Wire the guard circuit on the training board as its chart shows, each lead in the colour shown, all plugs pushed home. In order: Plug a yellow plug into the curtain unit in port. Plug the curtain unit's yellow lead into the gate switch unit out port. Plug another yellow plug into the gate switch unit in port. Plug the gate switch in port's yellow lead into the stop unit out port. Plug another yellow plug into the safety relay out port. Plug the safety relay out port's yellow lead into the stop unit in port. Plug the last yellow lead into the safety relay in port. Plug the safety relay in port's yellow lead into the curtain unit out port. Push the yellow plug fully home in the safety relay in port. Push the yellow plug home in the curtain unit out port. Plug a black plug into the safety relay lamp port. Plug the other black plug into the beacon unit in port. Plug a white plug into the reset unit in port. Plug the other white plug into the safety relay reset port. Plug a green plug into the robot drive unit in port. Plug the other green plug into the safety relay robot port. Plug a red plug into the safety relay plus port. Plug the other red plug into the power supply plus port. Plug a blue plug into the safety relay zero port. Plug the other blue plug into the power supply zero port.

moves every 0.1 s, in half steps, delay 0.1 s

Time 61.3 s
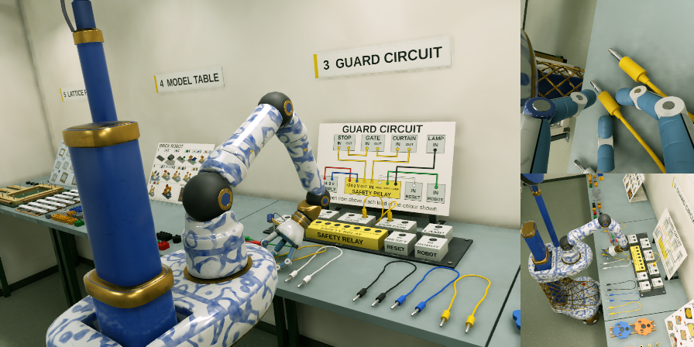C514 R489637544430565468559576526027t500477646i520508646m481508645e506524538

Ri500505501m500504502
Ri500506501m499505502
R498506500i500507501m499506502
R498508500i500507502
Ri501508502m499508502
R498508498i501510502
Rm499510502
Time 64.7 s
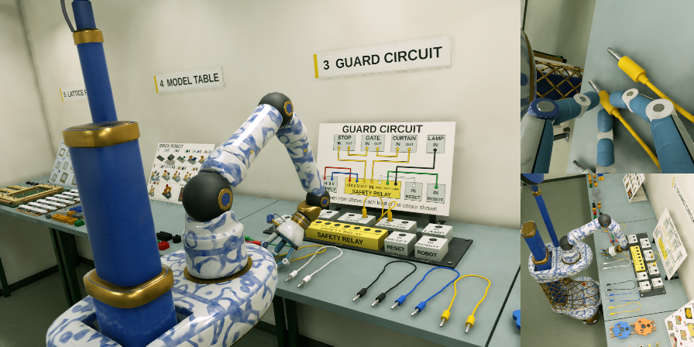C514 R488637543430565468559576526014t500482646i513504646m488504646e506524538

R508468504504496496500
R516452505506494490500
R527440511507492486500
R535426512509488482500
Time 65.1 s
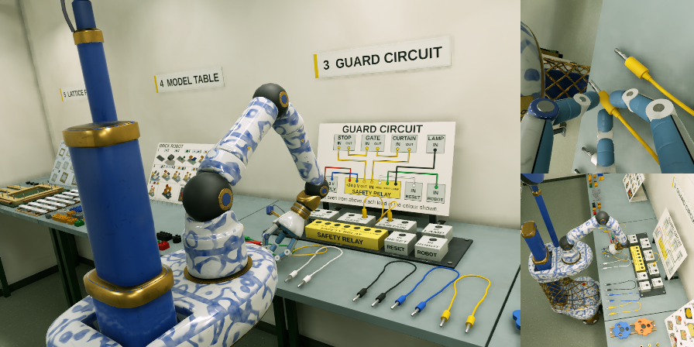C514 R492627545437571469563571532014t500482646i513504646m488504646e502515534

R541416514511486477500
R543410516513484475500
R545408516515484475500
R543404516515484475500
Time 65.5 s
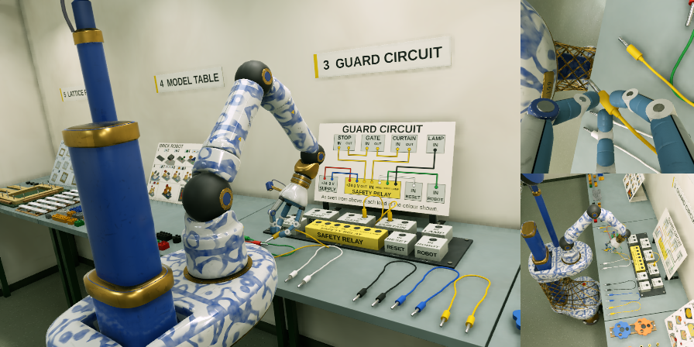C514 R502608548454584471570554546014t500482646i513504646m488504646e492499524

R543402514515484477500
R543400514517484477500
R543400516517484477500
R539400516517484479500
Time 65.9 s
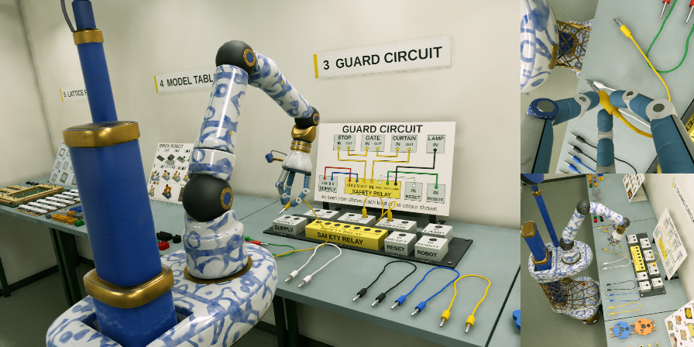C514 R512586551474594478572534560014t500482646i513504646m488504646e483488511

R537402514517486481500
R533402510515488483500
R526402509513488485500
R520402507511490487500
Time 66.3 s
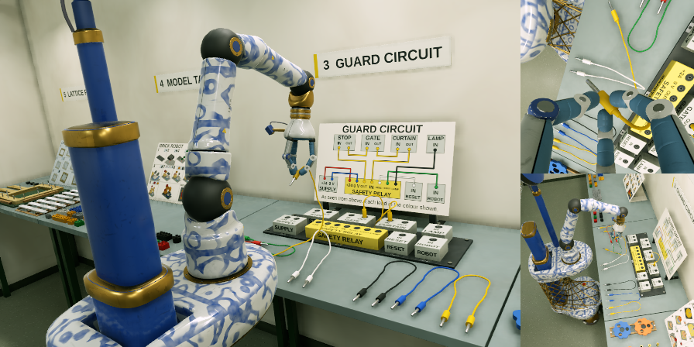C514 R519565554488599488569517571014t500482646i513504646m488504646e477482501

R516402505512492489500
R512404505510492490500
R510404504510492492500
R510402504510494492500
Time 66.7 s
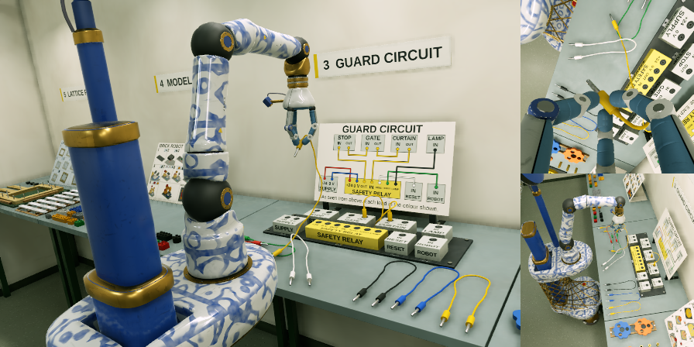C514 R522543555497600496565505576014t500482646i513504646m488504646e474480494

R510402504510494492500
R510404506508492492500
R510412506508492494500
R506446504
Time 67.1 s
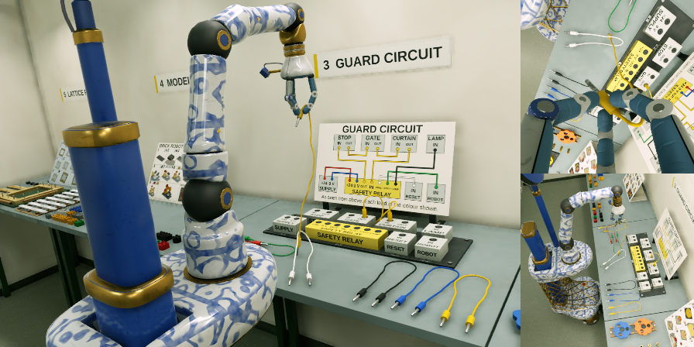C514 R525522556503600503561495579014t500482646i514504646m488504646e474480493

R502482502502500500500
hold
R500502500500500500500
hold
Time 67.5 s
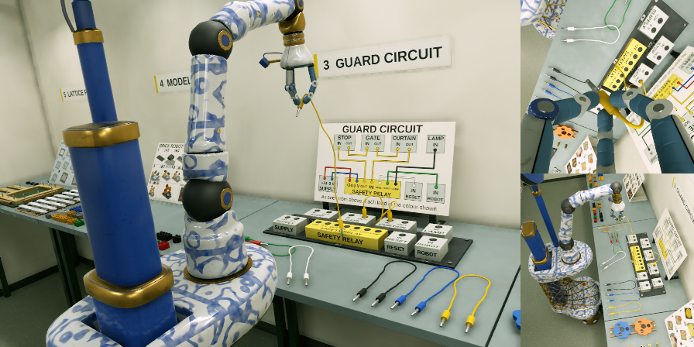C514 R525519556503600504561495579014t500482646i513504646m488504646e474480493

hold
hold
hold
hold
